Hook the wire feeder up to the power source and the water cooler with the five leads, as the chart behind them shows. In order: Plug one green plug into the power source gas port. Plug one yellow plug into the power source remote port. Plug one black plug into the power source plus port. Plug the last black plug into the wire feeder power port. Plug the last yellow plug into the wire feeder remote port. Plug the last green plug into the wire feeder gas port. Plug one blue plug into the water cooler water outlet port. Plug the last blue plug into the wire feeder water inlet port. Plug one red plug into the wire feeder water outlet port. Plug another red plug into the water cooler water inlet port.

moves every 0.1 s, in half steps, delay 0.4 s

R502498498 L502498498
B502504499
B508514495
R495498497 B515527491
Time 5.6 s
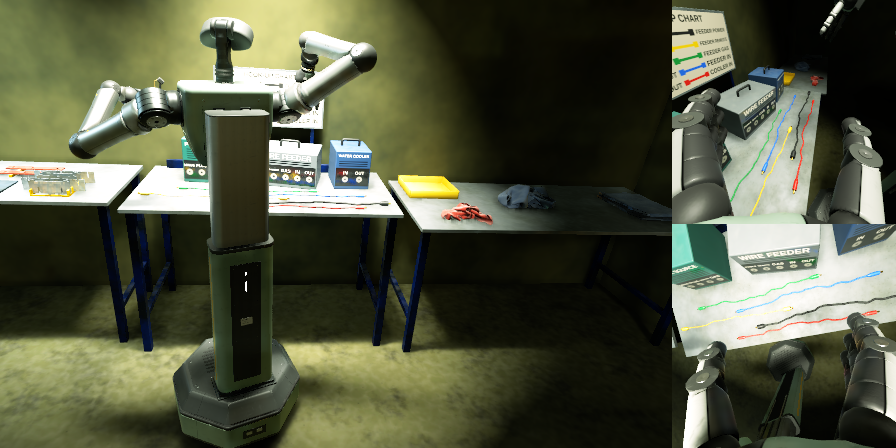C524 R468574748484591537598517499126t500425645i523574647m500574647r477574647e526519661 L344585739590514540540506408126t500576645i523426647m500426647r477426647e278611644

B522538488
B526546486
B528549484
B527547484
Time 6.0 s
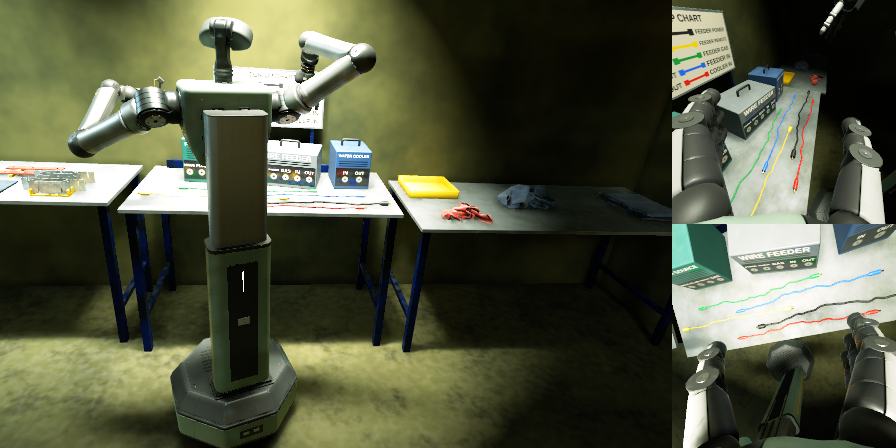C524 R465574748484591537598518498126t500425645i523574647m500574647r477574647e520519660 L341584740591515539538506408126t500576645i523426647m500426647r477426647e271611646

B524541486
B518532490
B510519494
hold
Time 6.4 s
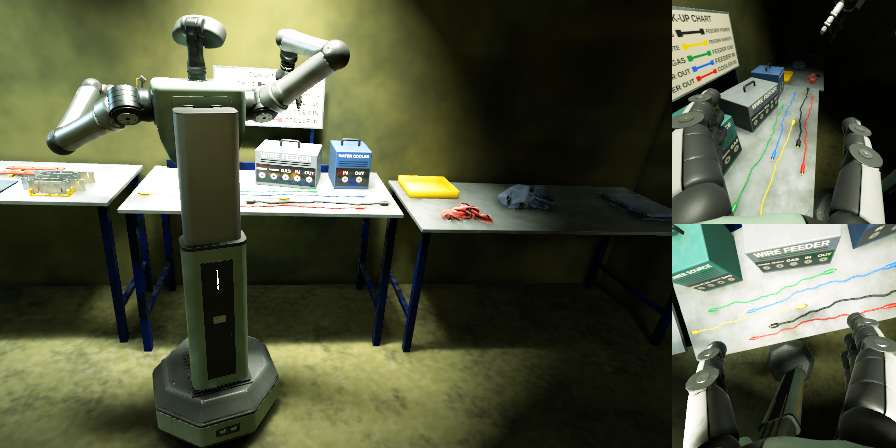C524 R442573747487592538598517493126t500425645i523574647m500574647r477574647e497519656 L318585745593514535534505406126t500576645i523426647m500426647r477426647e248611654

hold
hold
hold
hold
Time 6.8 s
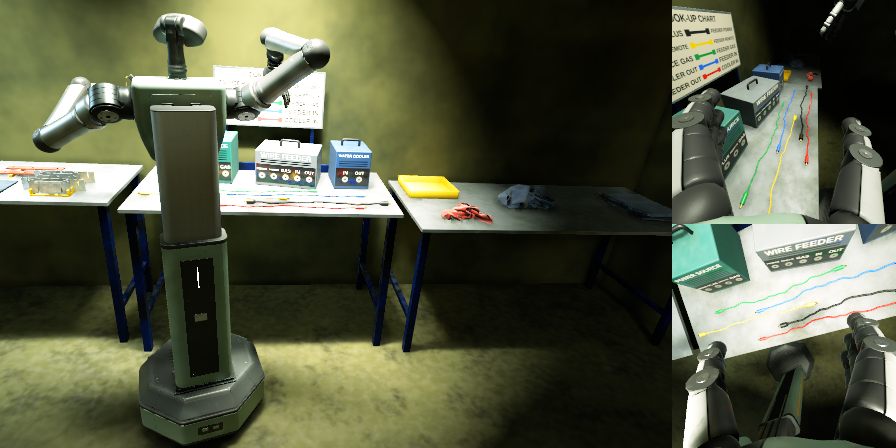C524 R434573747488591538598517491126t500425645i523574647m500574647r477574647e487520654 L310585747593514533532506405126t500576645i523426647m500426647r477426647e238611658

L490502500
hold
hold
hold
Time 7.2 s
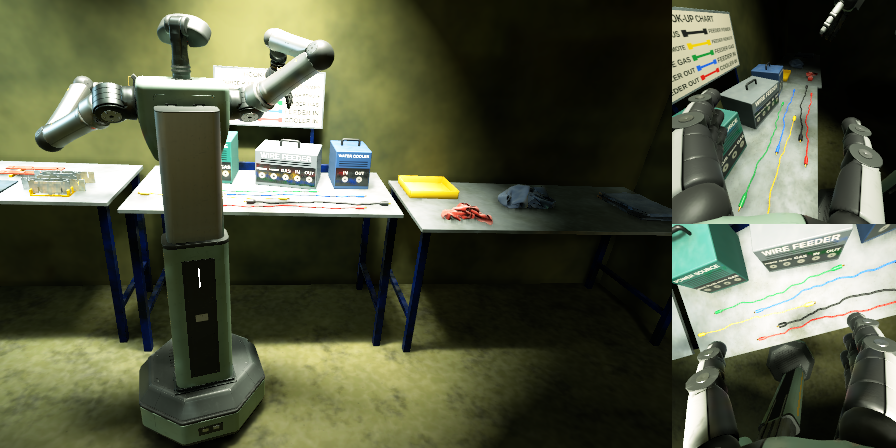C524 R436574746487591538598518491126t500425645i523574647m500574647r477574647e487519655 L312584747593515533532506405126t500576645i523426647m500426647r477426647e238611658

hold
Ri500501500r500501500
Ri500507497r500507497
Ri500516492r500516492
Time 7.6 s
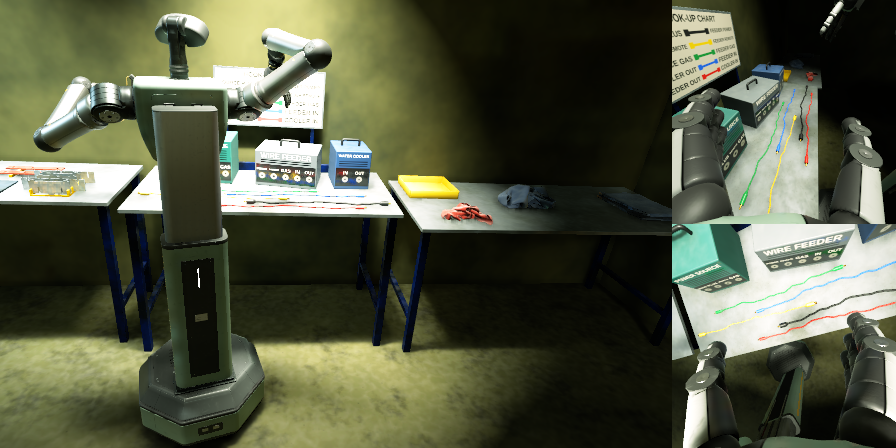C524 R435573746487591538598517491126t500425645i523574647m500574647r477574647e487519655 L311585747593514533532506405126t500576645i523426647m500426647r477426647e238611658

Ri500518490r500518490
Ri500520487r500520487
Ri500514490r500514490
Ri500510492r500510492
